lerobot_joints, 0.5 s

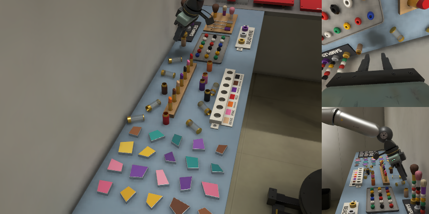R joints 7 64 -6 48 3 45 5, 825 -134 79, 39 -10 -91, 25 97 0, 34. Torso joints 495. Base. Camera 500 1000 689, 26 -72 -64, -95 -32 -3
{"j1.pos": 6.9, "j2.pos": 63.7, "j3.pos": -5.6, "j4.pos": 47.9, "j5.pos": 3.3, "j6.pos": 44.7, "j7.pos": 4.5, "grip.pos": 31, "t1.pos": 494.6, "forward.pos": 0.0, "left.pos": 0.0, "turn_left.pos": 0.0}

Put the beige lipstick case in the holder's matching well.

{"j1.pos": 7.0, "j2.pos": 64.6, "j3.pos": -8.7, "j4.pos": 45.7, "j5.pos": 3.5, "j6.pos": 46.7, "j7.pos": 11.1, "grip.pos": 31, "t1.pos": 494.6, "forward.pos": -0.2, "left.pos": 0.0, "turn_left.pos": 0.0}
